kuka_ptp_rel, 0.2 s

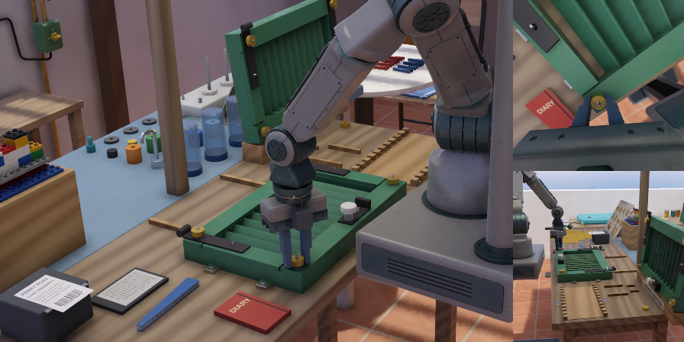R joints -104 39 -57 136 61 37 27, 253 282 840, 0 0 -100, -48 -88 0, 25. Torso joints 498. Base. Camera -571 1359 1608, 59 -70 -40, -78 -62 -6

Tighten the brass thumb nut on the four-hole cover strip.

PTP_REL {A1 -2.91, A2 3.30, A3 -4.59, A4 0.02, A5 3.63, A6 4.39, A7 22.07}
GRIP(0.1)
SET_torso({t1 -2.0})
